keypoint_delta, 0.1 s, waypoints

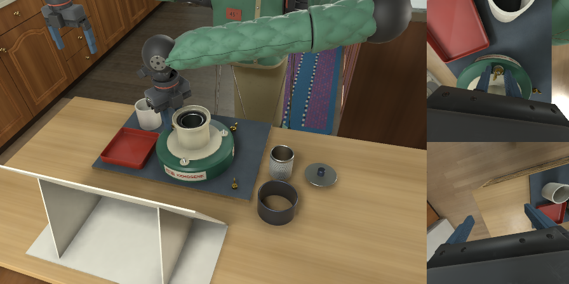R -439 439 917, 0 100 0, 94 0 -34, 110. L -146 576 704, 0 100 0, 77 0 63, 29. Camera 663, -4 68 73, 100 6 0

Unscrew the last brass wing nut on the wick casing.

R500500500501499500501500500 L501501500499499499499499499
